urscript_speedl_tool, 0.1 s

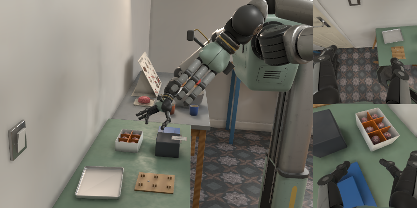R 27 681 1769, -39 72 -57, -88 -10 47, 73, tips 0 -46 145, 23 102 129, 0 44 146, -23 102 129. L 89 258 934, -60 80 3, 19 11 98, 126, tips 0 76 145, 23 -74 147, 0 -74 147, -23 -74 147. Base. Camera 754, 2 31 95, 100 -5 0

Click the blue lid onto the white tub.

speedl(in_tool([-0.125, -0.087, -0.084, 0.68, 0.04, -0.35]), a=5) # right
rq_move(106) # right
set_thumb([0.000, 0.000, 0.000]) # right
set_index([0.000, 0.000, 0.000]) # right
set_middle([0.000, 0.000, 0.000]) # right
set_ring([0.000, 0.000, 0.000]) # right
speedl(in_tool([0.000, 0.000, 0.000, 0.00, 0.00, 0.00]), a=5) # left
rq_move(0) # left
set_thumb([0.000, 0.000, 0.000]) # left
set_index([0.000, 0.000, 0.000]) # left
set_middle([0.000, 0.000, 0.000]) # left
set_ring([0.000, 0.000, 0.000]) # left
set_base([0.000, 0.000, 0.00])
